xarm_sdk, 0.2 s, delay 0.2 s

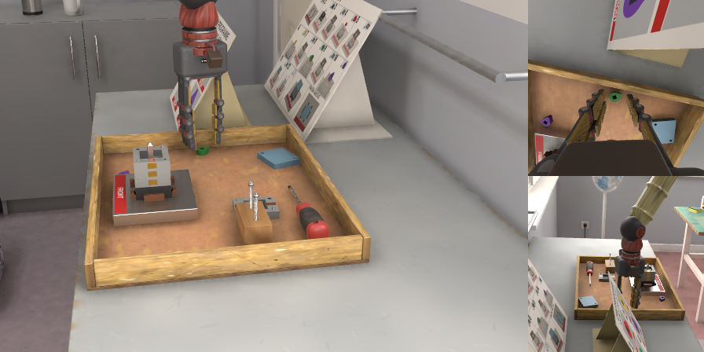R 567 408 44, 0 -1 -100, 92 39 -1, 43. Base. Camera 616 -842 494, 5 92 -40, 100 -5 0
arm.set_servo_cartesian([566.8, 408.0, 43.5, -179.6, 0.3, 112.8])
arm.set_gripper_position(274)
base.move(0.0, 0.0, 0.0)

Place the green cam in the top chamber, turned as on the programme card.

arm.set_servo_cartesian([566.5, 407.6, 32.1, -179.8, 0.3, 112.8])
base.move(0.1, 0.2, 0.0)
